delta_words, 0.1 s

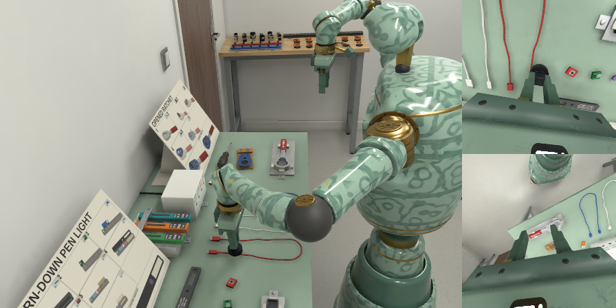R 280 555 1320, 0 100 0, -40 0 -92, 46. L -54 803 846, 1 100 0, -23 0 -97, 18. Base. Camera 875, -4 52 85, 100 8 0

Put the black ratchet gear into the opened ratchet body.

R away 1 L right 19 up 9 away 49 tipaway 0 close 18 B500500500
